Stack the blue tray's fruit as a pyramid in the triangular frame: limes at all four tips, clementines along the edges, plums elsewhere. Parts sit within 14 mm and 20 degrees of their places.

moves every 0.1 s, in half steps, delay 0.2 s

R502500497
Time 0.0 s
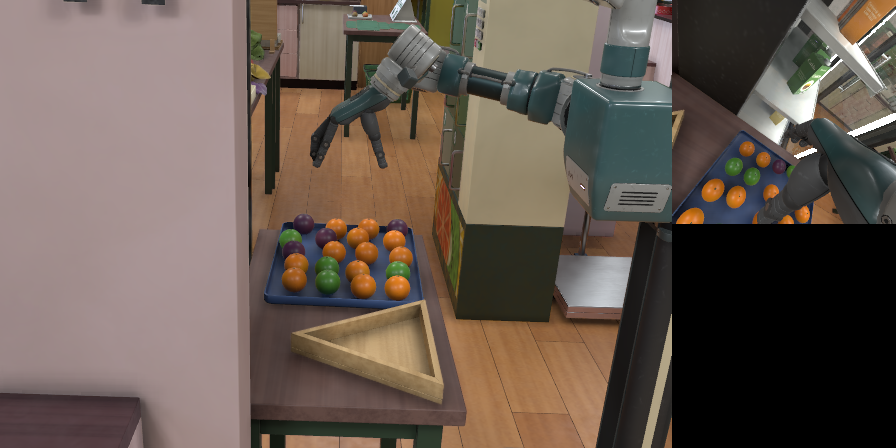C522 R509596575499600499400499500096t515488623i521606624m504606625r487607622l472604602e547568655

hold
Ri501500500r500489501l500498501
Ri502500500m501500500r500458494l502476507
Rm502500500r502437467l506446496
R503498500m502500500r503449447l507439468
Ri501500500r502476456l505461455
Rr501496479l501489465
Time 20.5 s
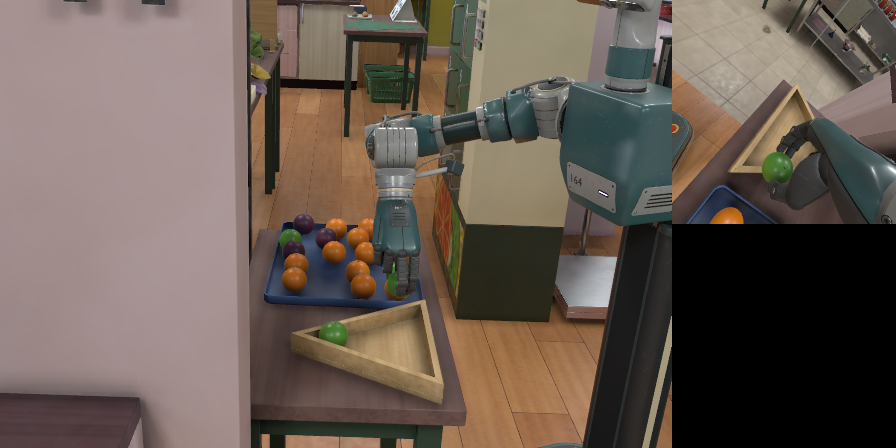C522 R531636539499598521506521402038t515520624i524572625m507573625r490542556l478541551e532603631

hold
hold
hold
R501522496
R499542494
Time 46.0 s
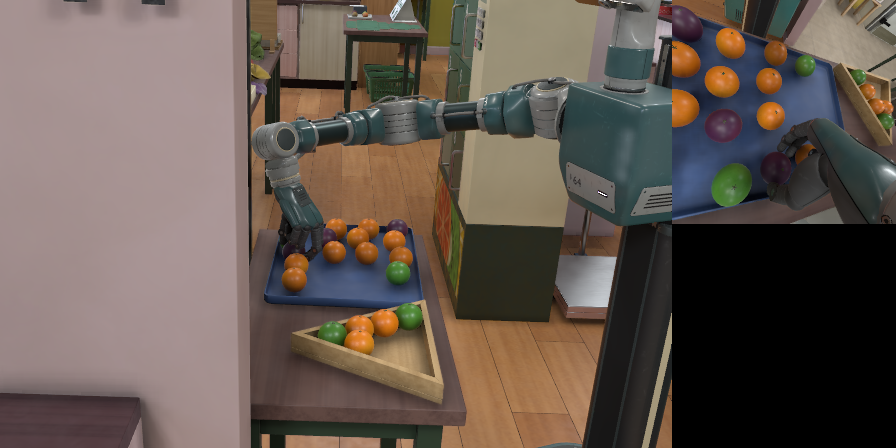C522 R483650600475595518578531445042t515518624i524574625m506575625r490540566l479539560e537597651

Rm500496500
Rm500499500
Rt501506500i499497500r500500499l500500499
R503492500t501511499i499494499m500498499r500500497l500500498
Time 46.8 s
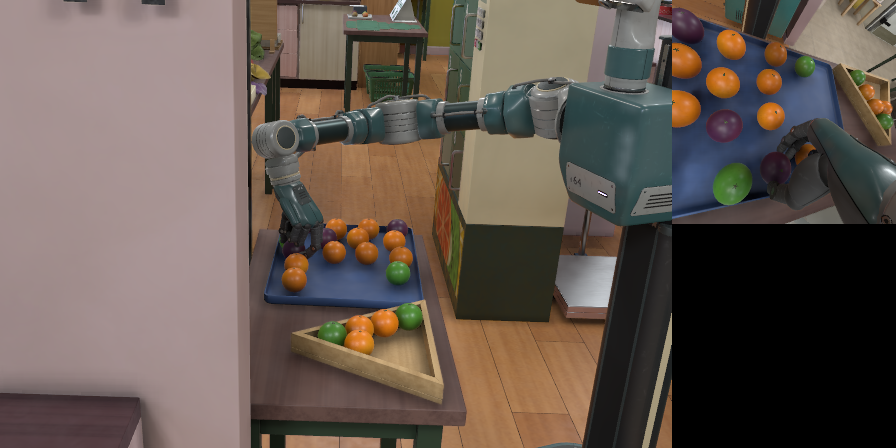C522 R483648600475595518578531445038t515519624i523573625m506572625r490540564l479539557e537597651

R528424448500510500500t500509499i500494499r500500497l500500498
R540446422500512500500t500511498i500494499m500495499r500500497l500500498
R547472407502514501500l500500498
R550492400502514501500t501512498i499493499m500494499r500501497l500501498e483502459
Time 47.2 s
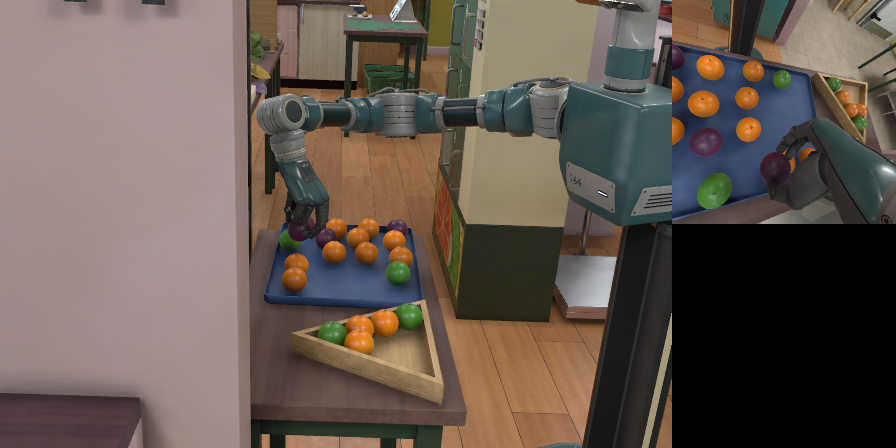C522 R487634592476595519574531440038t515518624i524572625m506571625r490540560l479540555e536593650

R553498399500514500500m500494498l500501498e485504458
R553500399498512499500e485508453
R553500399500512500500
R551498401500512500500t501512498r500501499l500501499
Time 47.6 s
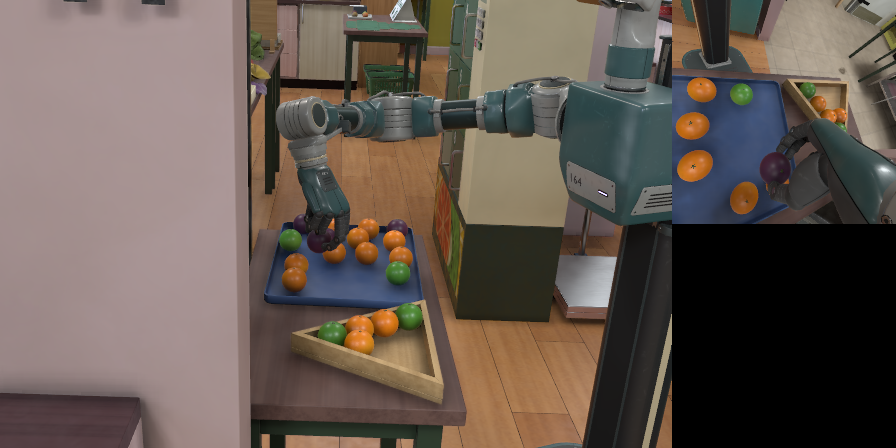C522 R496632573478595522568531434037t514519624i524572625m506571625r490541557l478540552e533593642

R551498401499512502500
R551500401499514502500
R553500399500514500500r499502499
R551500401500512500500e493498424
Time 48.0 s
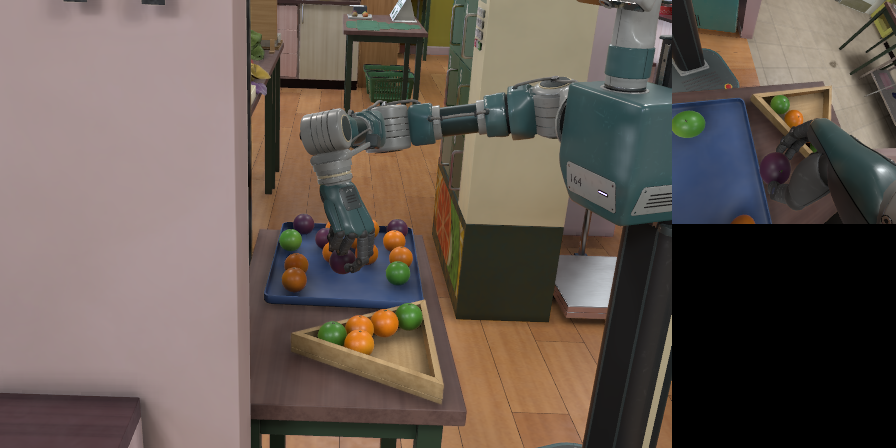C522 R508632549480595524561531427037t514519624i524571625m506570625r490542556l478542551e529595628

R551502401499512502500e497498425
R550510402499512502500e503504424
R547524410500512500500e507510425
R535538436500510500500
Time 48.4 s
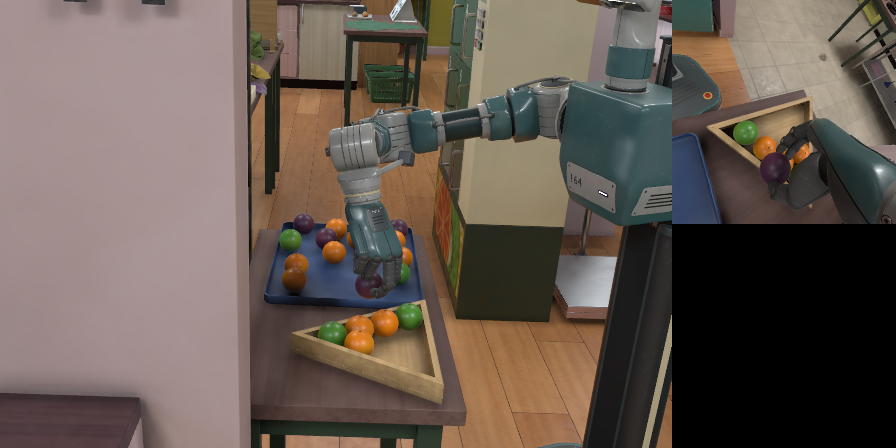C522 R518633530482595526554531422037t514519624i524571625m506570625r490543556l478542551e528595612

R520546465499508502500
R508530486497504500500
R505508496t501510499m500495499
Rt501509499i499494499m500496499
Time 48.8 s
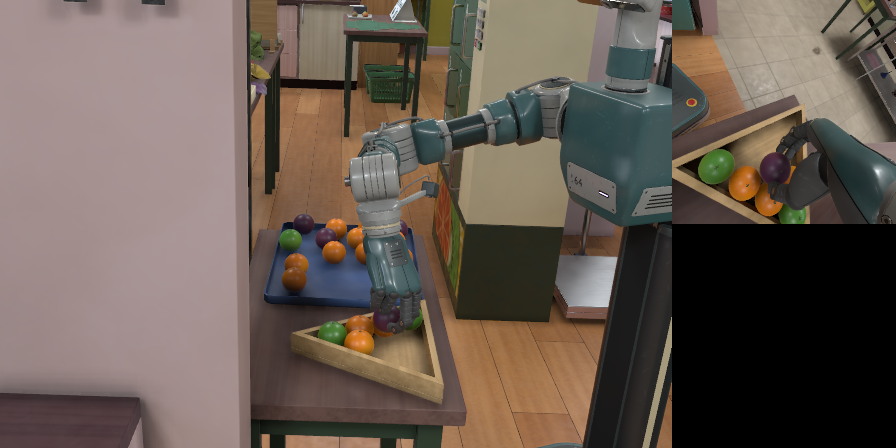C522 R525641515485595527547531418037t514519624i524571625m506570625r490543556l478542551e529599600

Ri499495499
R501502498
R501512496
R499522494
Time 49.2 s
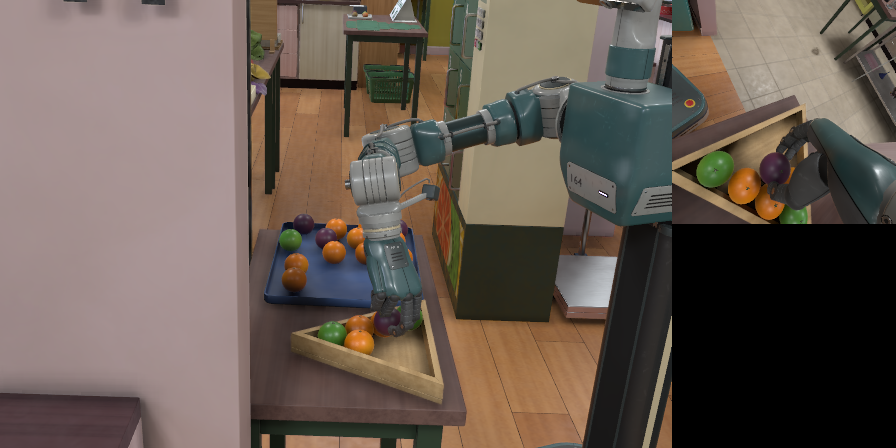C522 R525641515485595526547531417037t515518625i524571625m507570625r490543556l478542551e530600600

R499526494
R500526497
R501520498
R503514500
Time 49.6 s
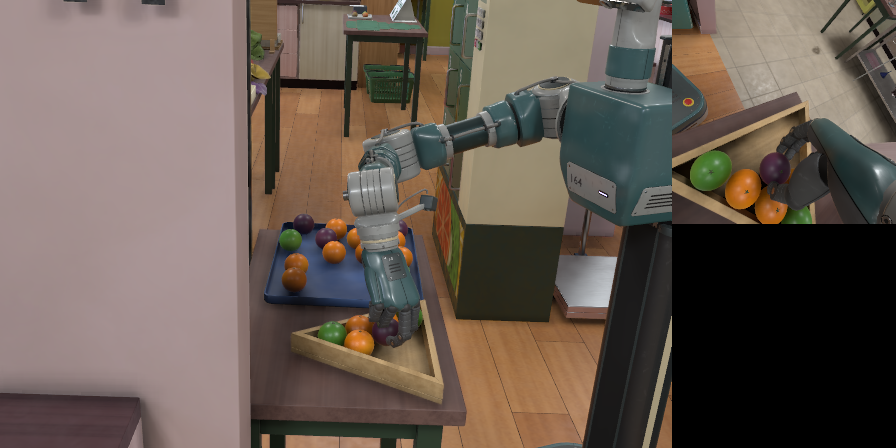C522 R525646514485595527547531417037t515518625i524571625m507570625r490543556l478542551e530602599

hold
hold
Rt502512498i500494499m500495499
Rt502513498
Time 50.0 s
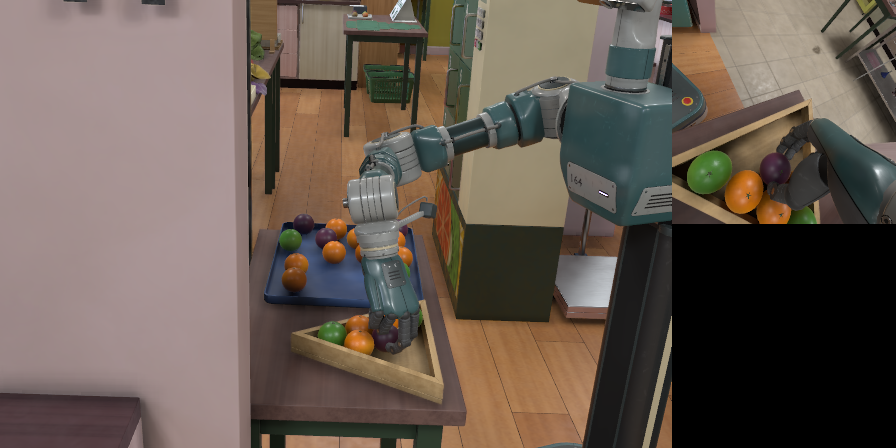C522 R525649514485595526547531417037t515518625i524571625m507570625r490543556l478542551e531603599

Rt501510498i499495499m500496499
Rt500503500i499498500m500499500
Rt499499500i499501500m500501500
R501502498t500499500i500502500m500502500
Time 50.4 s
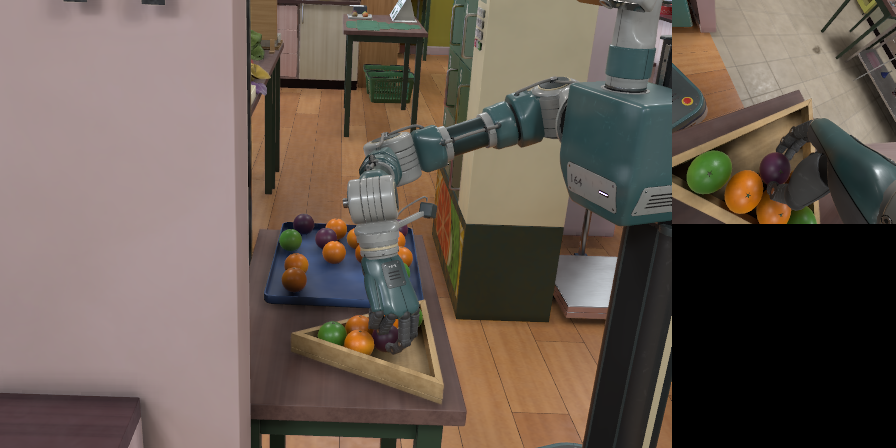C522 R525649514485595526547531417037t515518624i524571625m507570625r490543556l478542551e531603599

Rt500499500i500502500m500503500
Rt500498500i500503500m500503500
R503500500t500495500i500506500m500507500r500499501l500499501
Rt500493500i500508500m500508500r500499502
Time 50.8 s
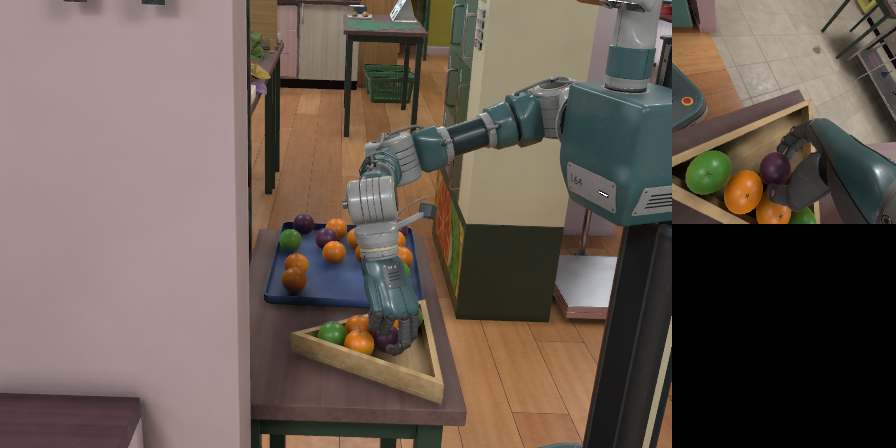C522 R525649514485595527548531418042t515516625i524573626m507572625r490543556l478542551e531603599

Rt500496500i500506500r500498506l501498505
Rr500499504l501499504
R503498500t500501500r500499506l500500504
R504492498t500502500r500499505l501499504
